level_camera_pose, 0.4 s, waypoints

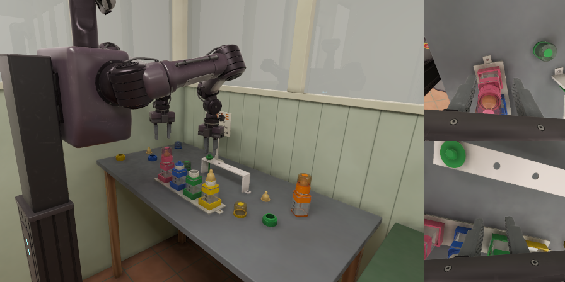R 7 358 1085, 0 100 0, 88 0 -47, 30. L -225 319 1170, 0 100 0, 88 0 47, 50. Base. Camera 518, 1 27 96, 100 -4 0
R502589521500600500588500453030 L444580543500600500588500547050 B500500500

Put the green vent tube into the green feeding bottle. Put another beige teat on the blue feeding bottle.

R501594548500600500588500453030 L429580575500600501574500567050
